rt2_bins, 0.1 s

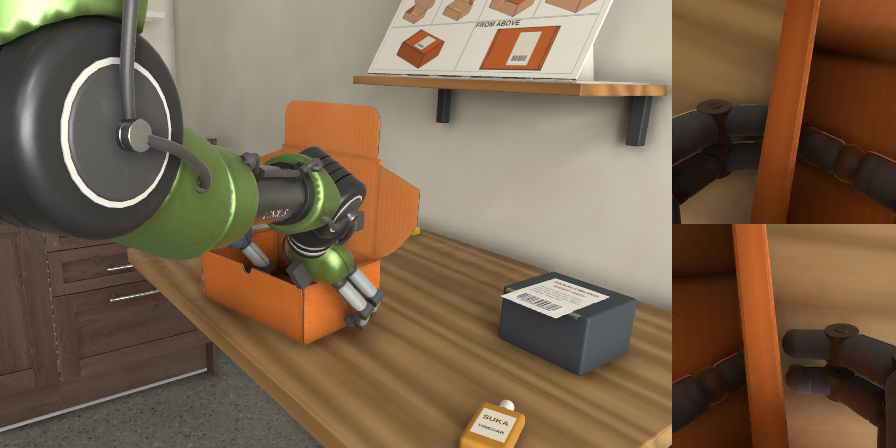R 470 -106 816, 51 -14 -85, -11 -99 10, 11, tips 0 -21 130, 12 8 130, -12 8 130. L 491 120 815, 53 9 -85, 0 -99 -10, 11, tips 0 15 126, 12 -13 129, -12 -13 129. Base. Camera -99 -521 1135, 76 60 -26, 63 -78 3

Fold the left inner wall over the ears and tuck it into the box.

0 124 129 142 128 129 128 189 128 124 128 128 132 128 128 132 128 123 128 143 128 128 128 198 128 131 130 128 126 129 128 126 129 128 128 128
